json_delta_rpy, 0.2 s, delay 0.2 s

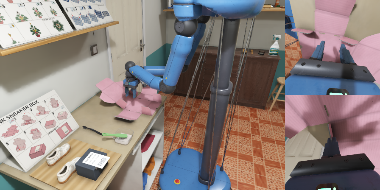R 569 -110 81, 41 -21 -89, 12 98 -17, 2. L 483 89 140, 5 0 -100, 100 -1 5, 49. Base. Camera -153 1226 807, 38 -80 -46, -91 -41 -3

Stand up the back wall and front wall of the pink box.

{"right": {"position": {"x": -18.4, "y": 2.6, "z": -1.8}, "rotation": {"roll": -1.5, "pitch": -13.6, "yaw": -2.1}, "grip": 0.00}}
